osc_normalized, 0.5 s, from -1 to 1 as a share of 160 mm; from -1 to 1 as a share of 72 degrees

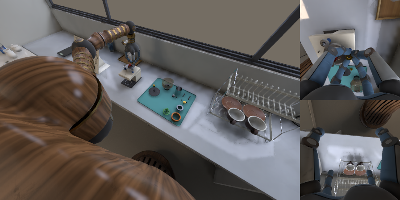R 365 -468 1303, 0 0 -100, 61 79 0, 195, tips 0 -110 179, 109 0 179, 0 109 179, -109 0 179. L 706 670 1067, -8 -1 -100, 72 69 -7, 16, tips 0 17 177, 18 8 177, -7 -19 178, -16 5 176. Base. Camera 96 43 1655, 47 33 -82, 57 -82 0

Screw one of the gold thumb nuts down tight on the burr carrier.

[0.001, -0.003, -0.001, 0.000, 0.000, 0.000, -1.00, 0.000, 0.000, 0.000, 0.000, 0.000, 0.000, 0.000, 0.000, 0.000, 0.000, 0.000, 0.000, 0.002, -0.002, 0.000, -0.001, 0.000, 0.003, 0.99, 0.006, 0.016, 0.012, 0.028, -0.041, 0.024, -0.026, -0.028, 0.028, -0.026, 0.065, 0.024, 0.001, 0.000, -0.001]
